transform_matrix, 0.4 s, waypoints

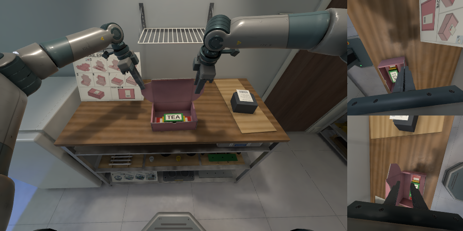R 650 -108 242, 34 6 -94, -94 1 -34, 36. L 728 165 191, 0 -31 -95, 100 0 0, 2. Base. Head 0 47. Camera 136 1 605, 68 0 -73, 0 -100 0
right matrix: 0.012 -0.940 0.340 0.650 -0.998 0.008 0.056 -0.108 -0.056 -0.340 -0.939 0.242; gripper: 0.036
left matrix: -0.005 1.000 0.000 0.728 0.952 0.005 -0.306 0.165 -0.306 -0.001 -0.952 0.191; gripper: 0.002
base: 0.000 0.000 0.000
head: 0.000 0.820

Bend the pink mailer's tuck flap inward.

right matrix: 0.006 -1.000 0.025 0.720 -0.958 0.001 0.287 -0.176 -0.287 -0.026 -0.958 0.248
left matrix: -0.006 1.000 -0.005 0.729 0.952 0.004 -0.305 0.164 -0.305 -0.007 -0.952 0.190; gripper: 0.000
